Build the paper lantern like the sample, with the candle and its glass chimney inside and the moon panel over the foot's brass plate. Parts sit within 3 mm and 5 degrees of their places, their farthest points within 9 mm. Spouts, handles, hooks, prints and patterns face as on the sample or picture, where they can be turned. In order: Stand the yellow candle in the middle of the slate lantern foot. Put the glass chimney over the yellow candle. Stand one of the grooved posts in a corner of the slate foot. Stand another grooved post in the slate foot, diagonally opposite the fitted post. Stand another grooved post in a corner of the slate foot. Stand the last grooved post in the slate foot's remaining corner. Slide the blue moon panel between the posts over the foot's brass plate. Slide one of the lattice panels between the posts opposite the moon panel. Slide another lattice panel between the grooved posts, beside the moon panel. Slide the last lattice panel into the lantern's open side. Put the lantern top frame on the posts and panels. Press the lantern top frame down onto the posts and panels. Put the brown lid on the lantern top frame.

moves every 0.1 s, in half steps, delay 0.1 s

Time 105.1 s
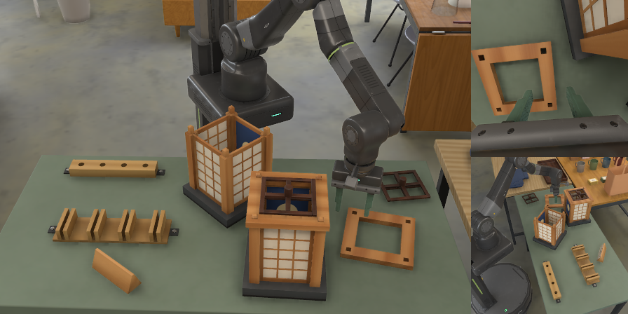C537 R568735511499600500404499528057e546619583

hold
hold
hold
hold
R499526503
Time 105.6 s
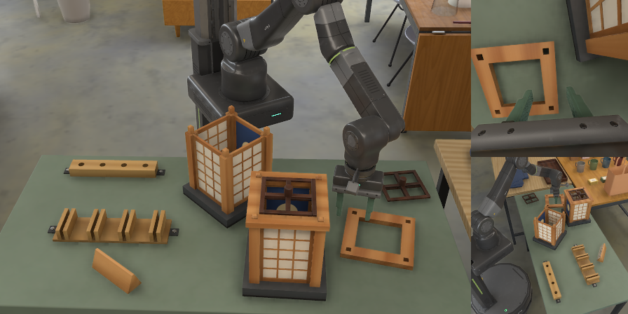C537 R569737511500600500404500527057e547621582

R499554503
R499564503
R499554503500500500460
R499534503500500500460
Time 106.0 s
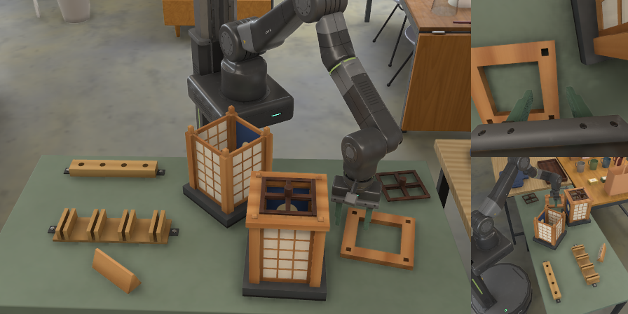C537 R569746511500600500404500527057e549626579

R500514500500500500460
R500504500500500500460
R499500503500500500468
hold
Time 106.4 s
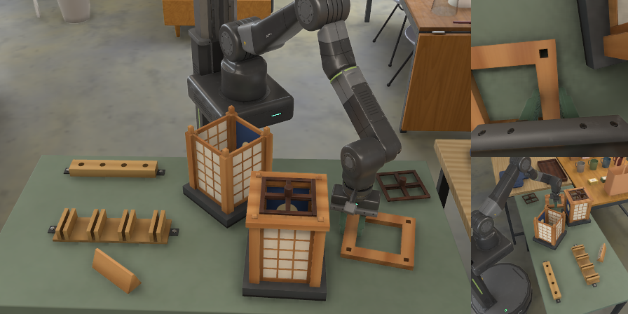C537 R569751511500600500404500527030e550630577

hold
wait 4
R498470501
R497438503500502500500
R493408505
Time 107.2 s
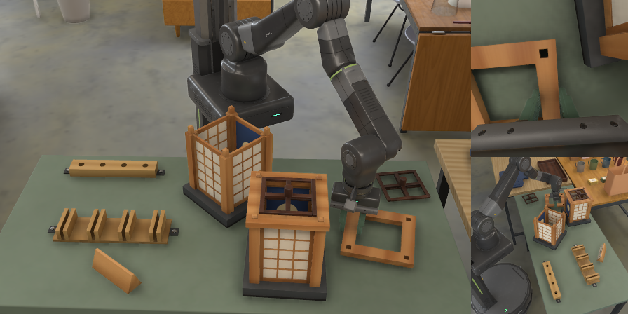C537 R568747511500600501404499527030e550628578

R488394508
R486390509499502498500
R488392508499504498500
R488392508
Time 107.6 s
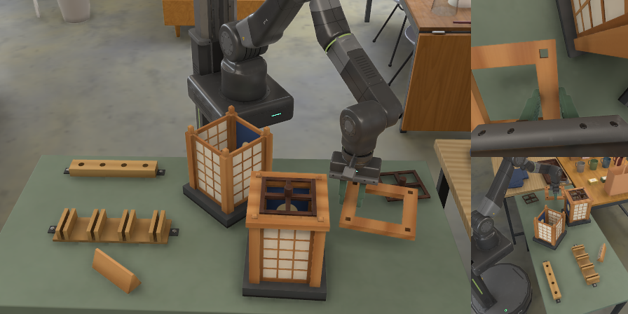C537 R566725513500600500404500529030e544616585

R488392508500502500500
R488392508500502500500
R484394510500504500500
R469406521500506500500
